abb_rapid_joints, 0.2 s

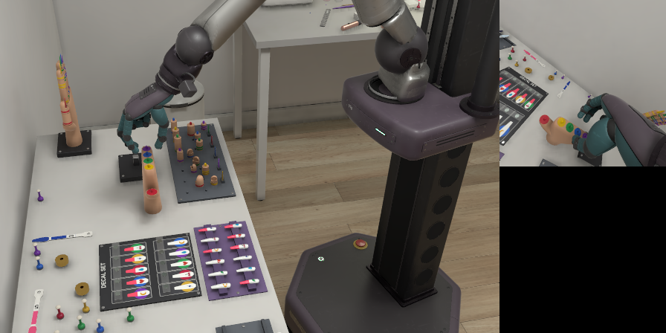R joints 15 35 11 94 -36 18 38, 641 -74 930, -1 0 -100, 97 -26 -1, 33, tips 15 24 124, 23 72 125, 6 72 125, -10 40 65, -21 39 59. Torso joints 653. Base. Camera 923 954 1629, -37 -72 -58, -89 45 1
MoveAbsJ [15.4,34.7,11.0,94.4,-36.1,17.7,38.1], vmax, fine, tool0;
g_MoveTo 32.7;
Set_thumb [15.5,24.1,124.0];
Set_index [23.5,71.7,125.3];
Set_middle [5.9,71.8,124.9];
Set_ring [-9.8,39.9,65.4];
Set_little [-21.4,39.0,59.0];
Set_torso [652.6];
Set_base [0.0,0.0,0.0];

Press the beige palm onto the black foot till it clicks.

MoveAbsJ [14.7,35.1,10.1,94.5,-36.5,17.0,38.9], vmax, fine, tool0;
g_MoveTo 39.9;
Set_thumb [14.7,19.3,124.7];
Set_index [23.4,74.6,125.5];
Set_middle [5.9,74.0,125.4];
Set_ring [-9.9,40.0,66.2];
Set_little [-20.9,38.9,58.9];
